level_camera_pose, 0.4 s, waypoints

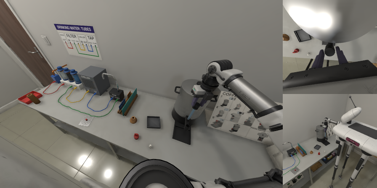R 323 409 361, 1 100 1, 100 -1 -4, 38. Base. Camera 716, 0 68 74, 100 0 0
R581602340501600501600499496038 B500500500

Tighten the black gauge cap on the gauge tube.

R581602340501600501600499496020 B499500500
